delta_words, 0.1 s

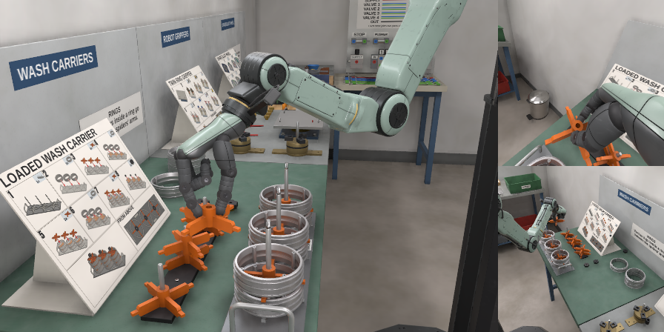R -80 335 707, 5 94 -33, -98 -1 -18, 9, tips 19 35 149, 21 72 150, 8 54 76, -13 51 67. Base. Camera 543, -1 35 94, 100 2 0

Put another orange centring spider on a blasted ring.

R right 39 up 17 near 1 ccw 10 tipright 1 close 9t502513496i502487496m500500500r500500500 B500500500
